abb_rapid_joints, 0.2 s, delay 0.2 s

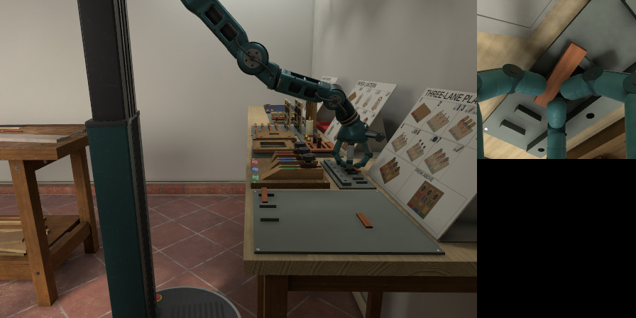R joints 12 34 38 15 -34 158, 600 -91 4, 0 0 -100, -100 -2 0, 15, tips 0 -19 136, 12 7 134, -12 7 134. Torso joints 841. Base. Camera 116 -1043 321, 13 96 -26, 99 -14 -1
MoveAbsJ [11.6,34.1,38.5,14.7,-34.4,157.8], vmax, fine, tool0;
g_MoveTo 14.7;
Set_thumb [0.0,-19.4,135.8];
Set_index [11.7,6.7,134.4];
Set_middle [-12.2,7.1,134.3];
Set_torso [841.3];
Set_base [0.0,0.0,0.0];

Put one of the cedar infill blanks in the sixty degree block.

MoveAbsJ [11.6,33.3,40.8,14.4,-35.9,158.1], vmax, fine, tool0;
g_MoveTo 0.5;
Set_thumb [0.0,-14.0,133.4];
Set_index [8.7,5.2,132.2];
Set_middle [-9.6,5.4,132.3];
